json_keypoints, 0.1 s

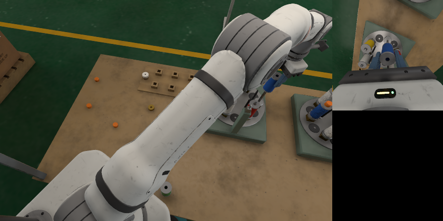R 749 -147 1027, 0 0 -100, -63 -78 0, 39. Base. Camera 130 -116 1605, 40 31 -86, 60 -80 -1
{"arm": {"points": [749.5, -146.9, 1147.1, 767.6, -123.5, 1027.1, 730.4, -169.6, 1027.1]}, "base": [0.0, 0.0, 0.000]}

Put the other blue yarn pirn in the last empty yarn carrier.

{"arm": {"points": [749.8, -146.8, 1140.8, 764.9, -127.4, 1020.8, 734.0, -165.7, 1020.8]}, "base": [-0.2, 0.0, 0.000]}
